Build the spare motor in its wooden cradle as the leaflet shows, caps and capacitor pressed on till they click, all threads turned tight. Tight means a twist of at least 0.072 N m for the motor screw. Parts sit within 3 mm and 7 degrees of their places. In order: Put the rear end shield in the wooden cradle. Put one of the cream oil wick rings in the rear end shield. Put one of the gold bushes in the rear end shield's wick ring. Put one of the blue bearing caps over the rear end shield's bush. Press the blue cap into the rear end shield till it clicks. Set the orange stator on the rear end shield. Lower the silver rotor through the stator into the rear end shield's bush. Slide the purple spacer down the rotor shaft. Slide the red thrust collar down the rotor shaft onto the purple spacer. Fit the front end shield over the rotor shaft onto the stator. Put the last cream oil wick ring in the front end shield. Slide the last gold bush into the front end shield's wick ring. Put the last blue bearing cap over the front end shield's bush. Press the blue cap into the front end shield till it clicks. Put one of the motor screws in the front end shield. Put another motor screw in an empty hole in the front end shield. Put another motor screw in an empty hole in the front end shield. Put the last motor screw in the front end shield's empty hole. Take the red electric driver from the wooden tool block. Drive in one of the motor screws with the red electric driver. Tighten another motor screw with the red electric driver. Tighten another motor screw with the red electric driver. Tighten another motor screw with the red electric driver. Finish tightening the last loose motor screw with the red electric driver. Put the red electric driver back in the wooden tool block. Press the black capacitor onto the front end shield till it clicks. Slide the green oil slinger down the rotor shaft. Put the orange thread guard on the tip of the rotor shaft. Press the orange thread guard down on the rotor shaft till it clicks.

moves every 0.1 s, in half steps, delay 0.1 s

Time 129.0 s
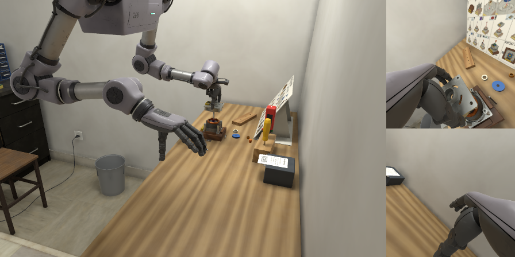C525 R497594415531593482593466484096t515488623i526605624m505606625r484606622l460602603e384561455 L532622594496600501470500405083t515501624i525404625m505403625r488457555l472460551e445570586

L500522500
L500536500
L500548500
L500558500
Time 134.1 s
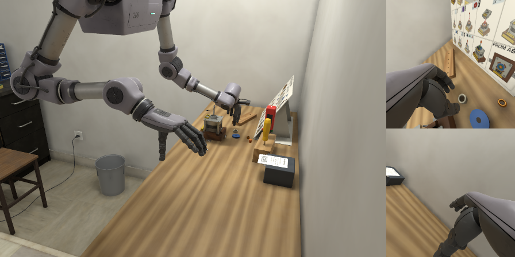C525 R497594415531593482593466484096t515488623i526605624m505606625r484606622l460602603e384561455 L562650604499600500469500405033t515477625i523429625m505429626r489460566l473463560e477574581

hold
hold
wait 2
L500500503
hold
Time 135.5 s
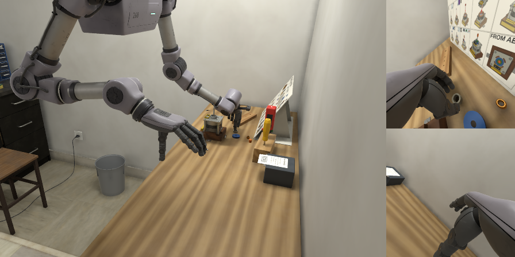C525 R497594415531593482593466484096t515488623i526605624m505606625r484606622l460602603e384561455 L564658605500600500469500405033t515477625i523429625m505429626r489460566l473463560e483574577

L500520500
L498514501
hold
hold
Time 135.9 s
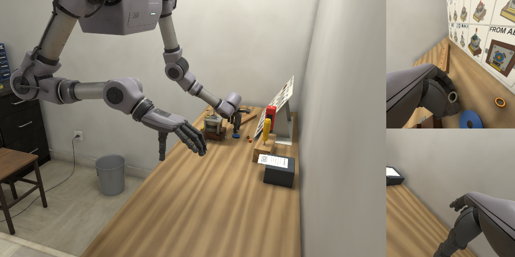C525 R497594415531593482593466484096t515488623i526605624m505606625r484606622l460602603e384561455 L564661605501600500470500405033t515477625i523429625m505429626r489460566l473463560e484574576

hold
Lt500496500i500504500m500504500
Lt500494500i499505500m500506500
Li499505500
Lt500495500i500505500m500505500
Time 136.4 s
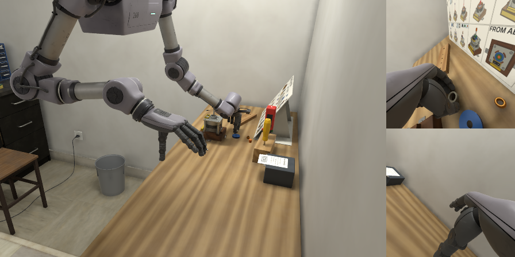C525 R497594415531593482593466484096t515488623i526605624m505606625r484606622l460602603e384561455 L564661605501600500470500405027t515474625i522432626m505433626r489460566l473463560e484574576

Lt501496499i500503499m500502499r500500499l500500499
Lt501493498i500504499m500504498r500500497l500500497
hold
L500496500m500503499r500500497l500500497
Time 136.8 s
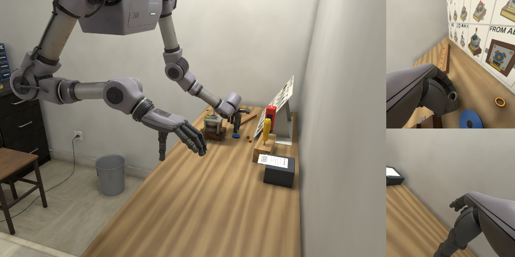C525 R497594415531593482593466484096t515488623i526605624m505606625r484606622l460602603e384561455 L564661605501600500470500405020t515471624i522436625m505436625r489460565l473462559e484574576

L500490500t500495499r500500497l500500498
L500484500l500499498
L500472500500502500500r500499498
L500454500500504500500l500499499
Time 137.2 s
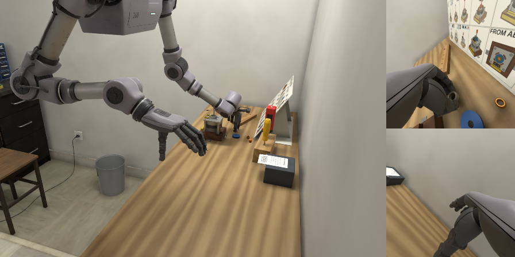C525 R497594415531593482593466484096t515488623i526605624m505606625r484606622l460602603e384561455 L564660605501600500470500405020t515471624i522436625m505436625r489460561l473462555e483574577

L496432501500506500500
L496412501500508500500
L494400500500510500500t500494499
L494392500501512502500r500499499l500500499
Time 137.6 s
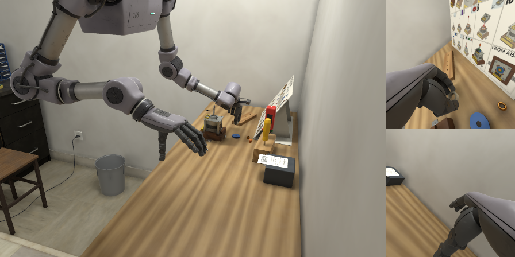C525 R497594415531593482593466484096t515488623i526605624m505606625r484606622l460602603e384561455 L563644605501600500465500406020t515471624i522436625m505436625r488459560l473461554e474573586

L487388498500514503500t500493498m500504499r500499498
L480394496498514501500l500499498
L458408491500514500500t501493498
L429436485500512500500i500503499r500500499
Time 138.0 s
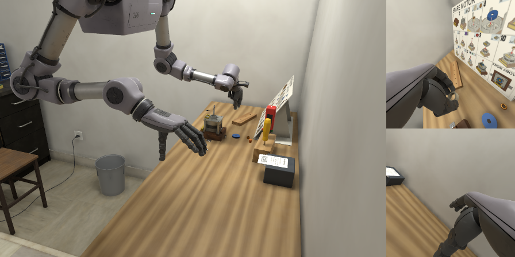C525 R497594415531593482593466484096t515488623i526605624m505606625r484606622l460602603e384561455 L560622604501600500457500410020t514470624i522436625m505436625r488458558l472461553e466568597

L409466481500512503500
L406488481500510503500
L416498483500510500500
L429502485500508500500
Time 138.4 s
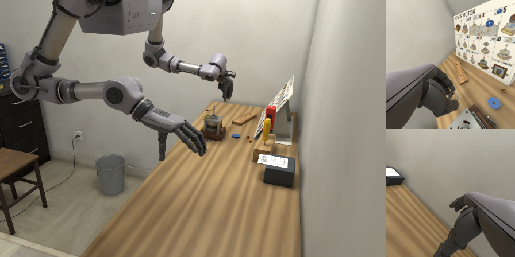C525 R497594415531593482593466484096t515488623i526605624m505606625r484606622l460602603e384561455 L543615600500600500450500414020t515470624i522436625m505436625r488458557l472460552e449563602

L445502489498506501500t500495499m500503499
L461502492498504501500t500496499i500502500r500500501l500500501
L476500494
L489500496r500500502l500501501
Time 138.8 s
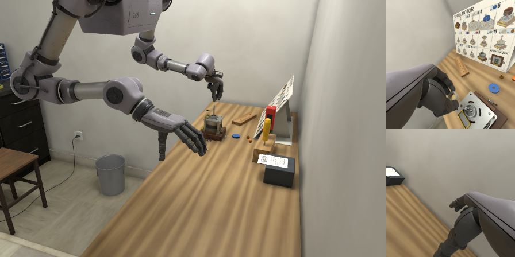C525 R497594415531593482593466484096t515488623i526605624m505606625r484606622l460602603e384561455 L532615598500600500446500416020t515471624i522436625m505436625r488458558l472460553e440560602

hold
hold
hold
hold
L500504494
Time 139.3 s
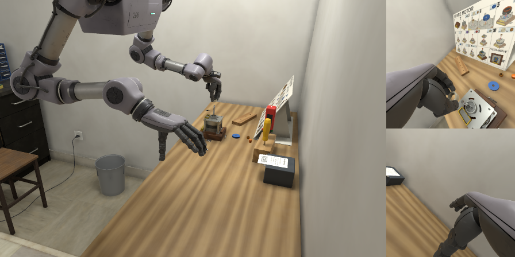C525 R497594415531593482593466484096t515488623i526605624m505606625r484606622l460602603e384561455 L531615598500600500446500416020t515471624i522436625m505436625r488458559l473461553e439560602

L501510489
L501512483500502497500
L502510487
L501508489
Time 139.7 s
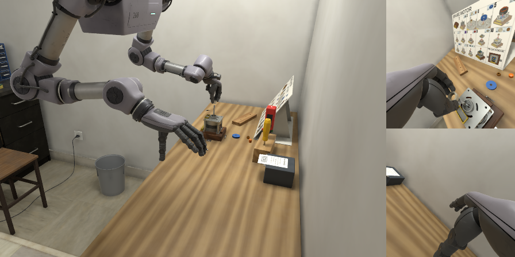C525 R497594415531593482593466484096t515488623i526605624m505606625r484606622l460602603e384561455 L531617595501600500445500416020t515471624i522436625m505436625r488458559l473461553e439562598

L502506493
L500510494500498500500
L500518500
L500526500
